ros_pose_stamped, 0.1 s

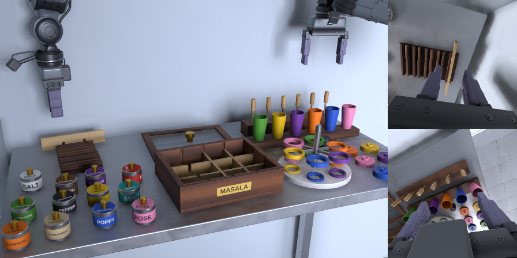R 377 -5 217, 0 0 -100, 0 -100 0, 94. L 271 744 119, 0 0 -100, 95 30 0, 40. Base. Camera -786 469 479, 92 -8 -37, -8 -100 0
right_pose: {position: {x: 0.3770, y: -0.0048, z: 0.2170}, orientation: {x: -1.000, y: 0.000, z: 0.000, w: 0.000}}
right_gripper: {position: 0.0940}
left_pose: {position: {x: 0.2707, y: 0.7440, z: 0.1189}, orientation: {x: -0.591, y: -0.807, z: 0.002, w: 0.000}}
left_gripper: {position: 0.0401}
base: {forward: 0.0000, left: 0.0000, turn_left: 0.000}

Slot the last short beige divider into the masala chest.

right_pose: {position: {x: 0.3770, y: -0.0050, z: 0.2170}, orientation: {x: -1.000, y: 0.000, z: 0.000, w: 0.000}}
left_pose: {position: {x: 0.2766, y: 0.7253, z: 0.0990}, orientation: {x: -0.591, y: -0.807, z: 0.002, w: 0.000}}
left_gripper: {position: 0.0261}
base: {forward: -0.0002, left: -0.0001, turn_left: 0.000}
